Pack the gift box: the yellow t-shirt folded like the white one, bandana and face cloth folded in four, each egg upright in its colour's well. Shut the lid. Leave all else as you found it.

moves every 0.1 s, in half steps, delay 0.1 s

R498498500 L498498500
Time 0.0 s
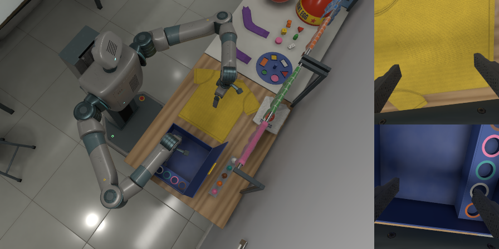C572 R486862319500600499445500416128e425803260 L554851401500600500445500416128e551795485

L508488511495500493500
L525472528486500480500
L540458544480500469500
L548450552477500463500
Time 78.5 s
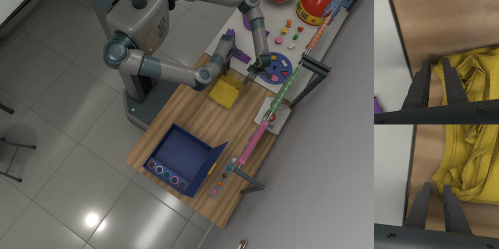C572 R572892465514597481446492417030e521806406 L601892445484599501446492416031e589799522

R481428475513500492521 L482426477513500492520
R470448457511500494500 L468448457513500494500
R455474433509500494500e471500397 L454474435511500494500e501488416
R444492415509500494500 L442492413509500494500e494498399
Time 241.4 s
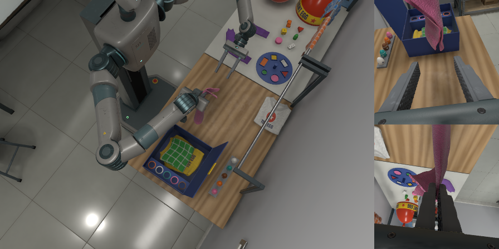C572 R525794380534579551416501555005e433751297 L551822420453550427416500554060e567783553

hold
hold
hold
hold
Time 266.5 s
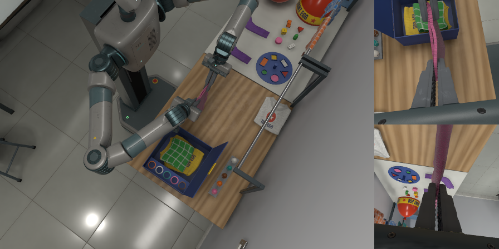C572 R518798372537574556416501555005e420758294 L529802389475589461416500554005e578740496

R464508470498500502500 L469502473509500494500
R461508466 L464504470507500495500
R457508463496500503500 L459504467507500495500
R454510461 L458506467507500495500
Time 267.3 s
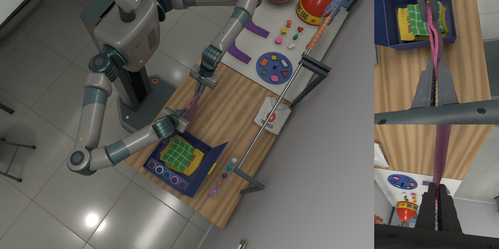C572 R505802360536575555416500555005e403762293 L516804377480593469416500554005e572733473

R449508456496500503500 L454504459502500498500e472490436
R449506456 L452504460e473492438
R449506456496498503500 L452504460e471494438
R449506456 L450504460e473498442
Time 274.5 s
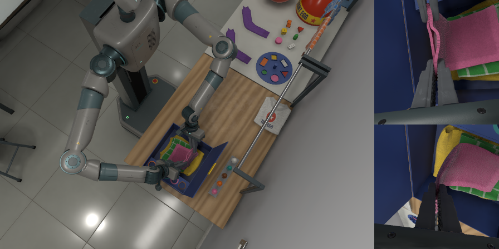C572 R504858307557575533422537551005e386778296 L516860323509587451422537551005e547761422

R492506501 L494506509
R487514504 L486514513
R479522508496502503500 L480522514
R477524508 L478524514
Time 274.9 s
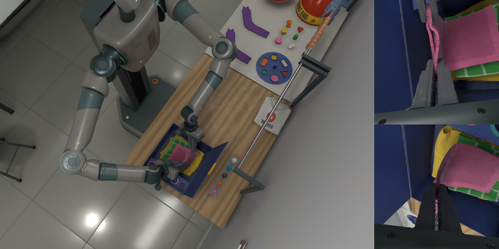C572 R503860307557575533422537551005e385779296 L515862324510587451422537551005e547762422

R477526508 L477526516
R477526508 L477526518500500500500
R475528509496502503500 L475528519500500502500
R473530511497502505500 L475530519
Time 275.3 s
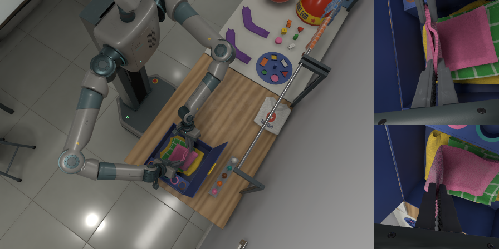C572 R500864309557576532422537551005e384779296 L511866326509586451422537551005e546765421

R473530511497502507500 L473532519503500504500e498536498
R473530511499502506500 L475532519505500503500e503552504
R473530511499502506500e500502500 L475532519505498505500
R473534511499500506500e500506500 L475532519503498506500
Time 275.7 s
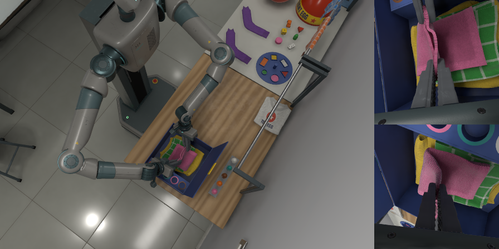C572 R496870311555577532421534552005e382780297 L506871328507587452422535551005e546771421

R475530509499500508500 L475528519503500506500
R475530509501500508500 L473530519505500505500
R475528509501502508500 L475528519505500505500
R477526508499502508500 L477526518505500505500
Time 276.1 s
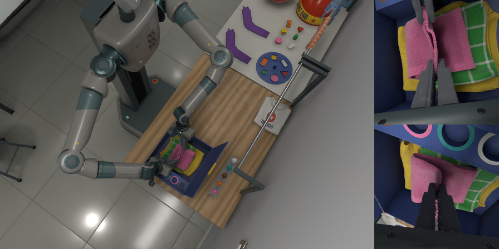C572 R492875313552579533420531552005e382781297 L501877330505589454420531552005e546777421

R477524508499502508500 L480522516505500505500
R481520507499502508500 L480522516505500507500
R481518507499502508500 L482520515505500507500
R483516505499500508500 L484516515
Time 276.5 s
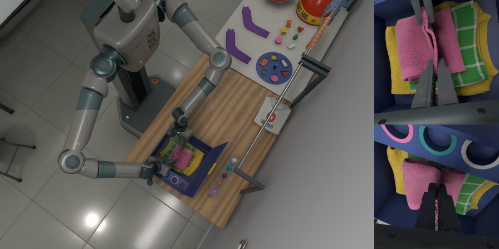C572 R489879314549581533420527553005e382782297 L498881332502590456419527552005e545780420

R487512504 L488510512503500504500
hold
hold
R498498498498502502500
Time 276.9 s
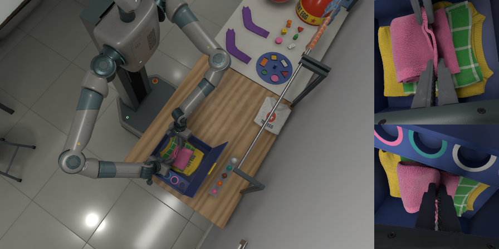C572 R487881315547582534419525553005e382782297 L496883332500590457419525553005e545782420

hold
hold
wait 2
R494498501498500500510 L497498509502500502510
R492496503498500500519 L494498511502500502519
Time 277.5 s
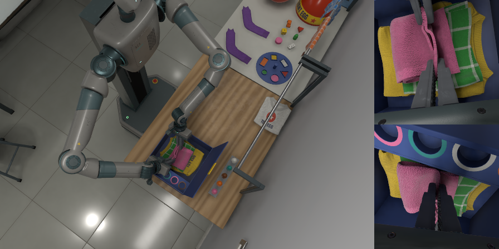C572 R487881315546582534419524553005e383782297 L496883333500590457419525553005e545783420

R489494508 L490494512
R490492510500500500510 L488492510500500500510
R488490510 L488490510
R488488510500500500506 L486488511500500500506
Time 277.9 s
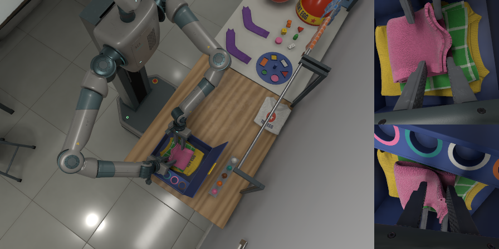C572 R485881315546582533419524553034e381781297 L495882334499591458419524553034e545782420

R486484513 L484484511
R486480513498500500503 L482480513500500500503
R484476513500500502500 L484476513500500502500
R484474513 L484472513
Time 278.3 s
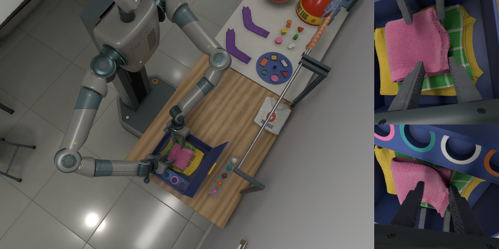C572 R483879317546582533419524553043e378780298 L493880335499591458419524553043e545781420

R484470513501500506500 L486468513501500504500
R486468511499500508500 L486464511503500506500
R488462510499500508500 L488460512501500508500e507472503
R489458506499502506500 L494456513
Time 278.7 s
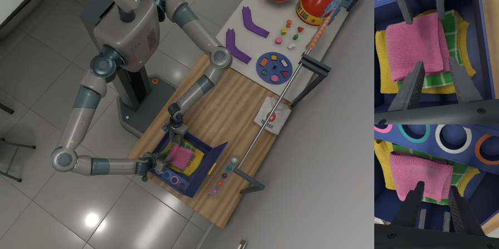C572 R481874318544583533418522553043e375778299 L490875337498591458418522553043e546778421

R487454506499502508500 L499452514499502506500
R484452503497502509500 L501452516499502508500
R482448503498500511500 L505450515498502511500
R480446504498500511500 L507450519498502511500
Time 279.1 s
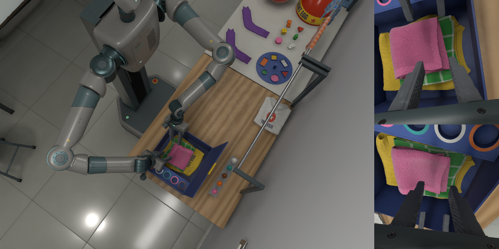C572 R478867319541586532418519554043e373776300 L490868339494591459418519554043e549772423

R478444502498500511500 L509446519498502511500
R474442503498500511503 L512446520498500513503
R468438502498500513500 L514444522497500515500
R464434502499502514505 L517444525497500515500e536476544
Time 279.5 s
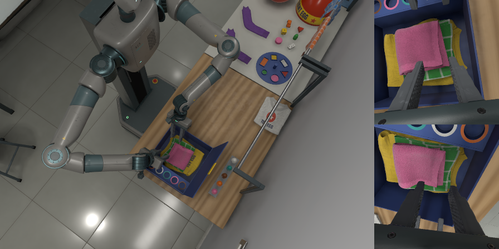C572 R475858319535588531417514554043e369774301 L491859342488590458417514554046e554768429

R457430500499502516500 L523442528497502517500e540472552
R453428500497500519500 L528440530497502517504e540476556
R445426498498500521500 L532438533497502519500
R445426498497500519500 L530440533497500519500
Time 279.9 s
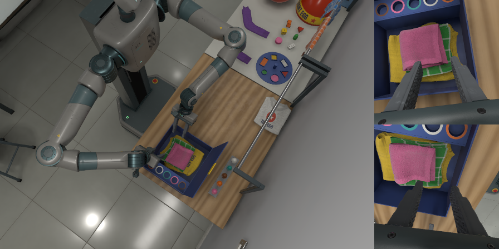C572 R468847318527592529417507555048e365771302 L495850346479587456416507554050e561764437

R459446499499500514500 L523456524499500514500
R478470502499500508503
hold
hold
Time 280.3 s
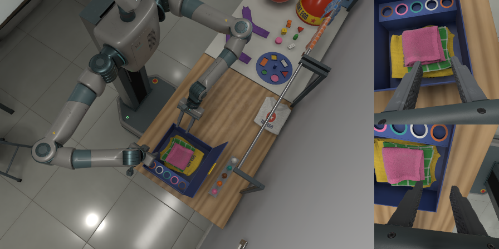C572 R461837318520594528416501555048e363770304 L499842350472585455416501554050e567762447

R500500502
hold
hold
hold
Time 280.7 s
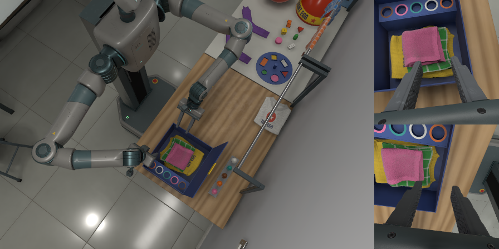C572 R461837318519594529416500555051e363770303 L499842350471585456416500554050e567762447

hold
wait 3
R501496506
hold
hold
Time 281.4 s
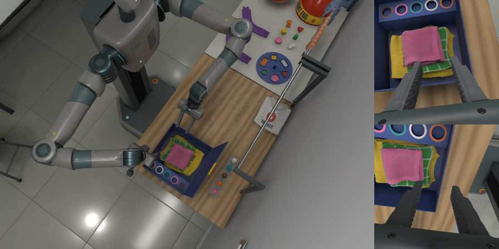C572 R461837318519594529416500555051e363770303 L499842350471585455416500554050e567762447

R501498504
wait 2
L501498504
L503498504 B500500499
L505498505 B500500498
L505498507500498500500 B500500496
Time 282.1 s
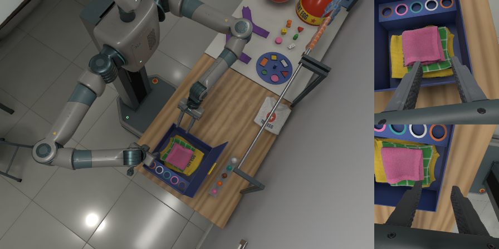C572 R461837318519594528416500555051e363770303 L500842350471585456416500554050e567762447

L508498509 B500500495
L508498509500498500500 B500500494
L512498510500496500500 B499500493
L514498512 B499501492
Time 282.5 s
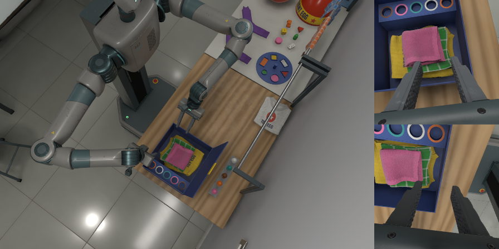C572 R459837318519594528417500556051e361770304 L499842350471585456416500555050e568762446

L517498513500496500500 B499501490
L519498515500496500500 B500500489
L521498515500494500500 B500500488
L521498515500494500500 B500500488
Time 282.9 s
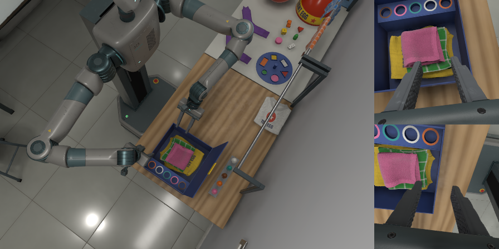C572 R455837317520594528419500558051e357770306 L499842350471585456417500555050e569762445

L523498516500494500500 B499501486
L526498520498492500500 B499501485
L528498521500492500500e512496522 B499501484
L531498523500492500500e512490524 B499500483
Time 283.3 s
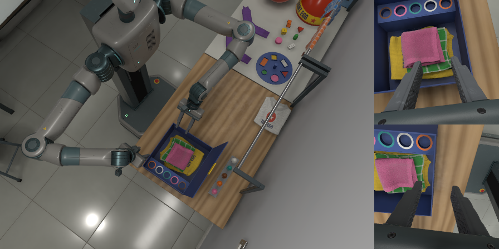C572 R449837316521594527421500561051e351770310 L499842349471585456417500555050e570762444

L532498523500492500500e512494524 B499500482
L532500523500492500500 B500501481
L535498524500490498500 B500501480
L537500526500490500500 B499501479
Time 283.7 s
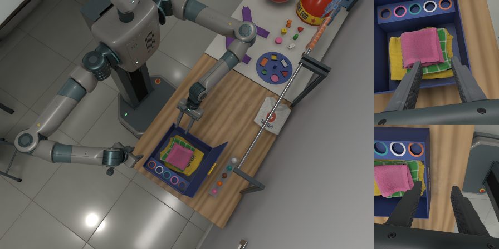C572 R443837316522594526424500565051e343769314 L498842349471585456417500555050e572761441

L537498528500490500500 B499500479
L537498528500490500500 B499500478
L539498527500490500500 B499501477
L541500527500490500500 B499501477
